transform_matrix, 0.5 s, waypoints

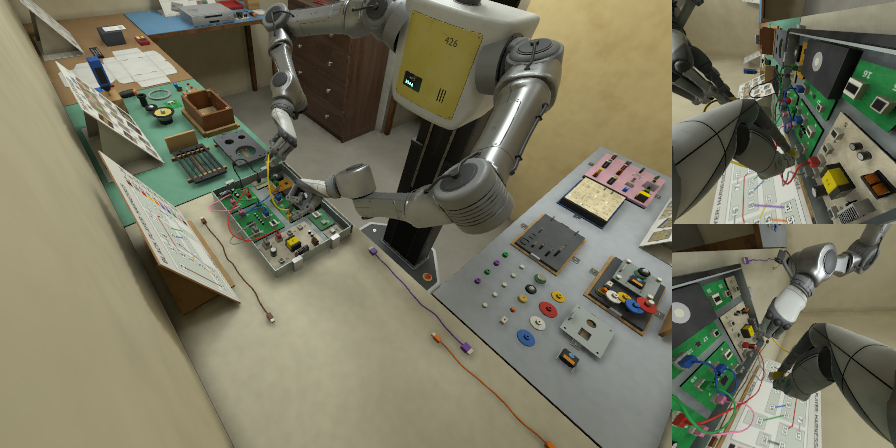R 544 -182 197, 75 4 -66, 0 100 5, 0, tips 17 40 134, 18 61 136, 7 48 68, -11 47 60. L 561 -48 99, 73 -4 -68, 1 100 -5, 0, tips 17 -39 134, 17 -60 135, 7 -48 68, -11 -47 60. Base. Camera 896 491 760, -47 -48 -74, -77 63 7
right matrix: -0.664 -0.004 0.747 0.544 0.038 0.998 0.039 -0.182 -0.746 0.055 -0.663 0.197; gripper: 0.000; thumb: 0.017 0.040 0.134; index: 0.018 0.061 0.136; middle: 0.007 0.048 0.068; ring: -0.011 0.047 0.060
left matrix: -0.680 0.008 0.733 0.561 -0.034 0.999 -0.043 -0.048 -0.732 -0.054 -0.679 0.099; gripper: 0.000; thumb: 0.017 -0.039 0.134; index: 0.017 -0.060 0.135; middle: 0.007 -0.048 0.068; ring: -0.011 -0.047 0.060
base: 0.000 0.000 0.000

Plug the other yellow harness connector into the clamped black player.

right matrix: -0.664 -0.003 0.748 0.543 0.039 0.998 0.039 -0.186 -0.747 0.055 -0.663 0.190; thumb: 0.023 0.081 0.113; index: 0.026 0.021 0.111
left matrix: -0.678 0.009 0.735 0.561 -0.032 0.999 -0.043 -0.051 -0.734 -0.053 -0.677 0.057; thumb: 0.022 -0.063 0.124; index: 0.022 -0.033 0.122; middle: 0.007 -0.049 0.067; ring: -0.011 -0.047 0.059
